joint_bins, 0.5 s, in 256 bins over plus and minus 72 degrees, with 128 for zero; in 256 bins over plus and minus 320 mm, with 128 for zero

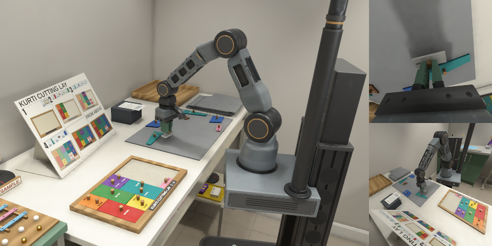R joints 25 24 112 0 44 8, 440 -176 54, 0 0 -100, 54 84 0, 10. Torso joints 424. Base. Camera 255 1140 651, 7 -92 -39, -99 -10 5

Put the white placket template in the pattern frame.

108 115 140 128 129 144 0 128 128 128 128
